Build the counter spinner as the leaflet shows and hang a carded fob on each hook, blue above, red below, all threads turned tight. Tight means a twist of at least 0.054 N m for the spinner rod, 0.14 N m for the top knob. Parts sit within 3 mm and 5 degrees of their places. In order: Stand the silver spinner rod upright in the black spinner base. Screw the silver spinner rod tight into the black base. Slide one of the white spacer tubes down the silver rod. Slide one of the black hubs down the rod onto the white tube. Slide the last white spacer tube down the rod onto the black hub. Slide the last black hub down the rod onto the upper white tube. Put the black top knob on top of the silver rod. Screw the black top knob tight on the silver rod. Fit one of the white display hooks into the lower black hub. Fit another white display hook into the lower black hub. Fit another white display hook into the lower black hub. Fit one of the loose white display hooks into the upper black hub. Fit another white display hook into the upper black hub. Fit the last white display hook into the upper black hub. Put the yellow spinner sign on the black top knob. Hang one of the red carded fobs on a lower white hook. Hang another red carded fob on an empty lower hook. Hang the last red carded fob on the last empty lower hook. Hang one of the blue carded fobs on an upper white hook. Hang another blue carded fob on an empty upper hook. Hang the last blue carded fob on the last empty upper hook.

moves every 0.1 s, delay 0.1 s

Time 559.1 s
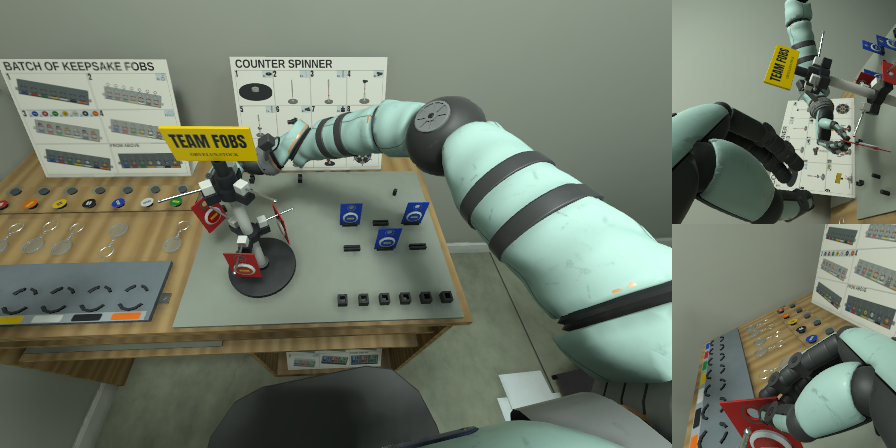C552 R440593342447541426420503559000t513534604i520544605m505544605e533544319 L396558289510580559421543455014t512474605i520447606m506447605e376586207 E490548

hold
hold
hold
R508499495501500503500e507499502
R514500491501501506500
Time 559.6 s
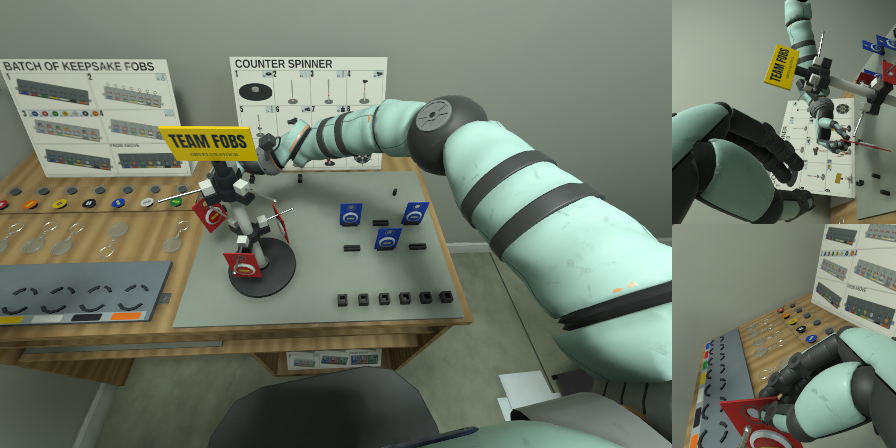C552 R440593341447540426419502559000t513534604i520544605m505544605e535544320 L396558289510580559421543455014t512474605i520447606m506447605e376586207 E490548

R518501489t500512496
R520502488500500502500
R516503490500499501500
R509505494500498500500
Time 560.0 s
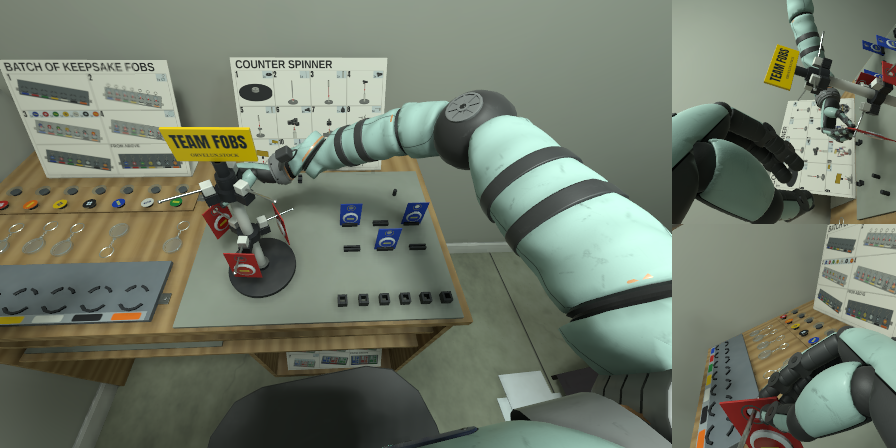C552 R447594337443538427420498560000t512534604i520544605m505544605e545544322 L396558289510580559421543455014t512474605i520447606m506447605e375586207 E490548

R504503497
hold
hold
hold
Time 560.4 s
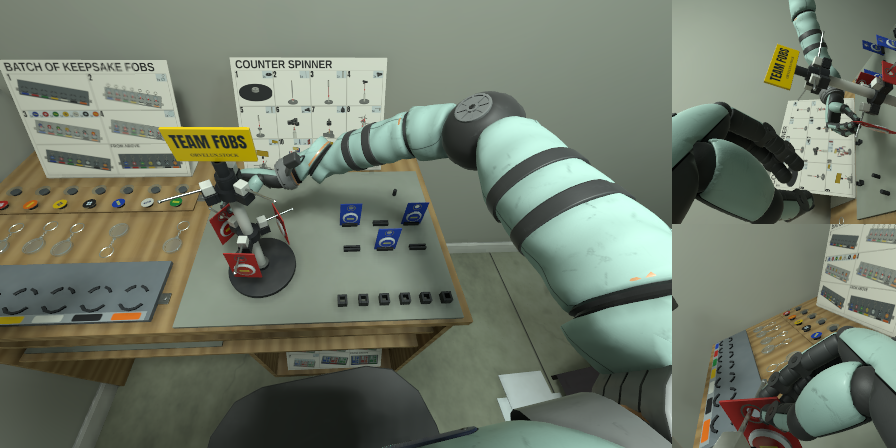C552 R449596336445538426419498559000t512534604i520544605m505544605e546544322 L396558289510580559421543455014t512474605i520447606m506447605e376586207 E490548

Rt500509496i499496498m500496498
Rt500503499i499499499m500499499
Rt500499500i500501500m500501500
Rt500499500i500501500m500501500
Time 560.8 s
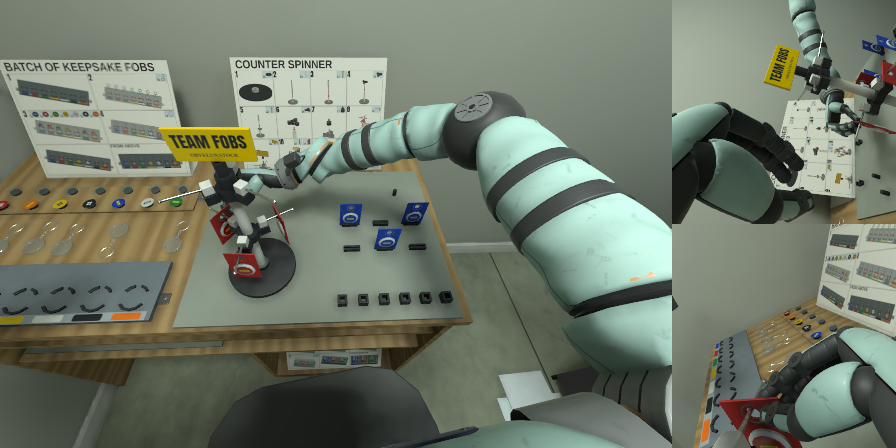C552 R449596336445538426419498559000t512534604i520544605m505545605e545544322 L396558289510580559421543455014t512474605i520447606m506447605e376586207 E490548

Rt500498500i500502500m500502500
Rt500498500i500503500m500502500
Rt500494500i500506500m500506500
Ri500506500
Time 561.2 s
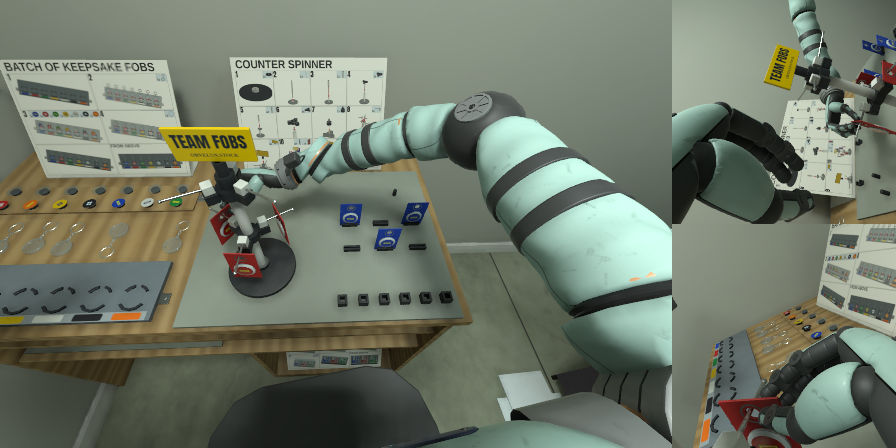C552 R449596336445538426419498559003t512531604i520547605m505547605e545544322 L396558289510580559421543455014t512474605i520447606m506447605e376586207 E490548

hold
Rt501498500
hold
hold
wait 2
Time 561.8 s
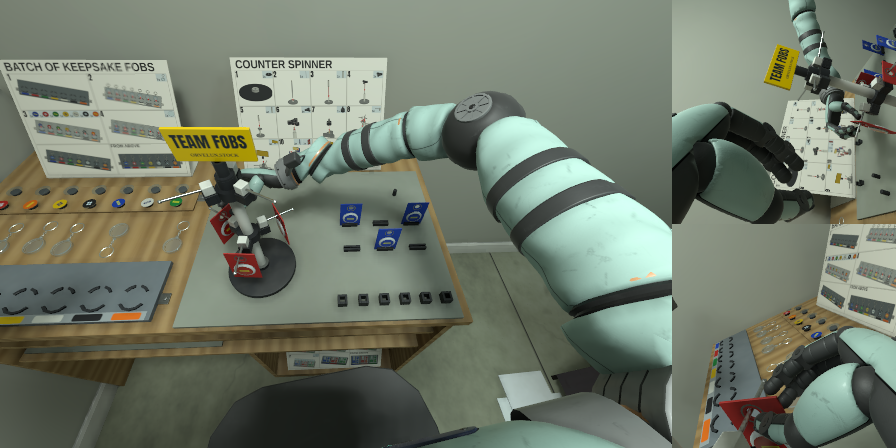C552 R449596336445538426419498559013t513526604i520552605m505552605e545544322 L396558289510580559421543455014t512474605i520447606m506447605e376586207 E490548

R502498500
R507493508
R513487516
R524484522500504500500
R536482526500508500500
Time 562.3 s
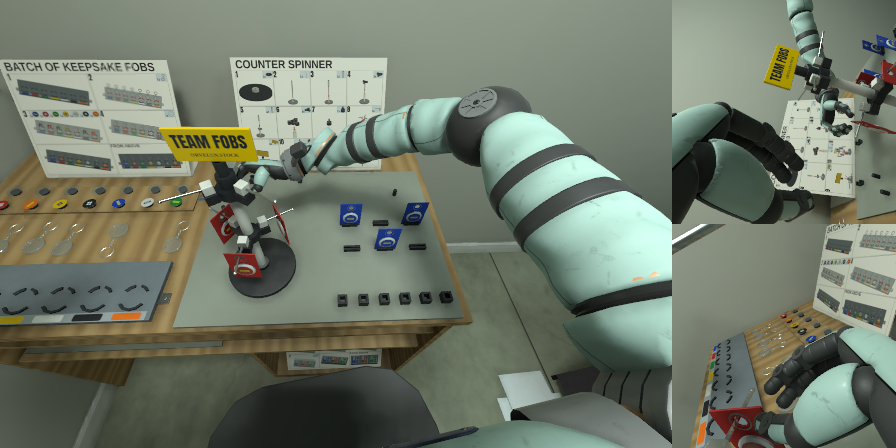C552 R454592343443538427421498561013t513526604i520552605m505552605e549541323 L396559289510580559421543455014t512474605i520447606m506447605e376586207 E490548

R546483525499511500500
R552486523499513499500
R556492518499514499500
R558498514499515499500
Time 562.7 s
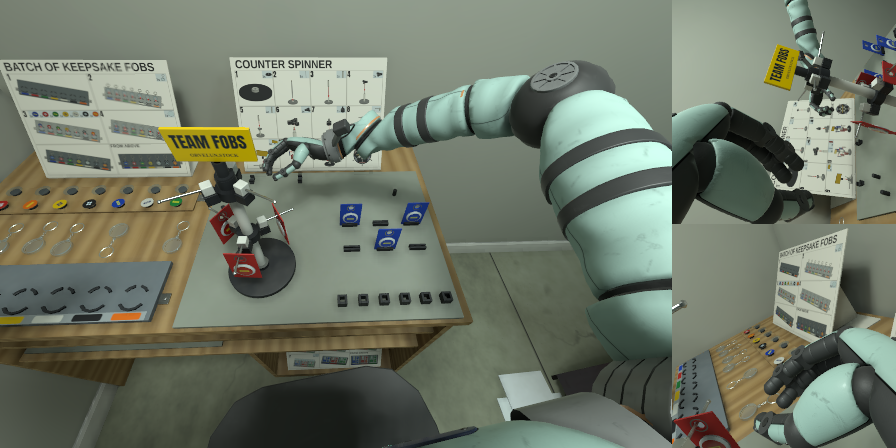C552 R475587354430538439434500575013t513526604i520552605m505552605e569535321 L396558289510580559421543455014t512474605i520447606m506447605e375586207 E490548

R559502510499515499500
R559505507500514500500
R559507506500514500500
R559508506499515499500e540501479
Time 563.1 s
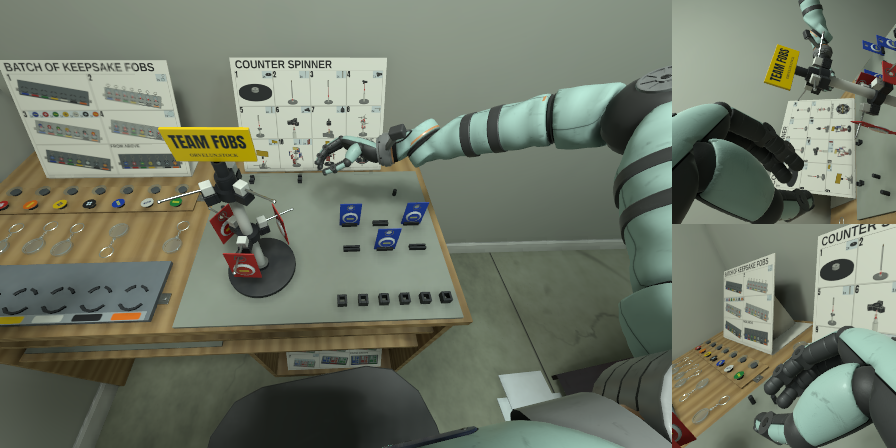C552 R501589358418538457454500589013t513526604i520552605m505552605e592535313 L396558289510580559421543455014t512474605i520447606m506447605e375586207 E490548

R558508505499515499500e536499477
R557509504499514499500e534501475
R558510503500514499500
R557512501500514500500
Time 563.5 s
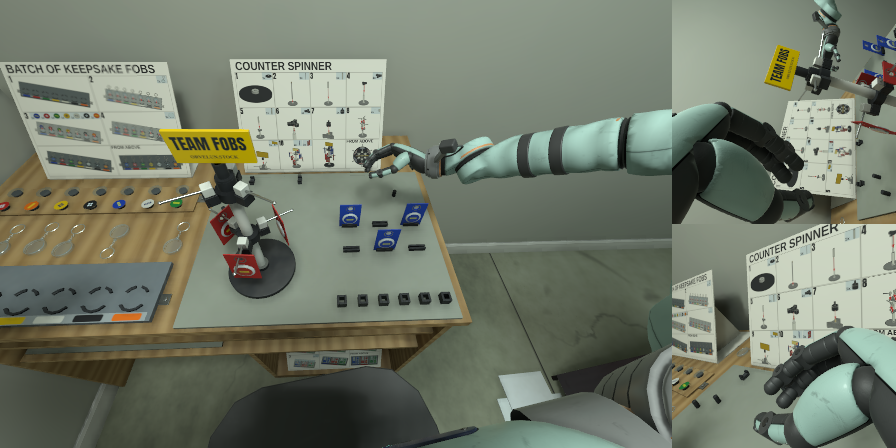C552 R526594362411540477475502597013t513526604i520552605m505552605e607536302 L396559289510580559421543455014t512474605i520447606m506447605e376587207 E490548

R555514498500514500500
R553517496500514499500
R547519493500512499500
R540520490500510499500
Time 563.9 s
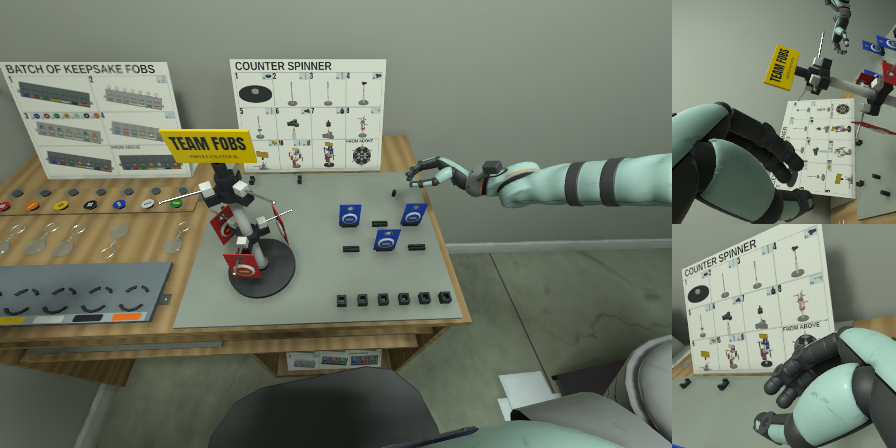C552 R549602361409540495496502600013t513526604i520552605m505552605e618539291 L396559289510580559421543455014t512474605i520447606m506447605e375586207 E490548

R535521488499509500500
R530521488500508500500
R513519491500505499500
R495516495e497508506
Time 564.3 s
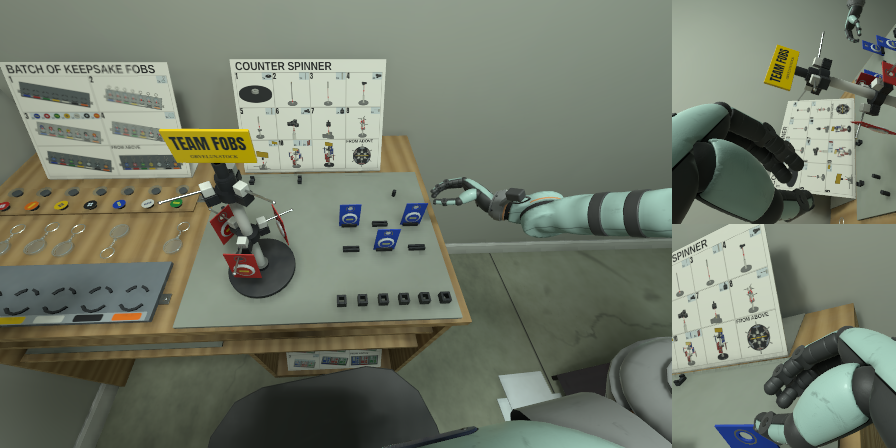C552 R560612357409541505507503600013t513526604i520552605m505552605e621543286 L396559289510580559421543455014t512474605i520447606m506447605e375586208 E490548

R487512498500501500500
R486507499
R491502498
R497499498
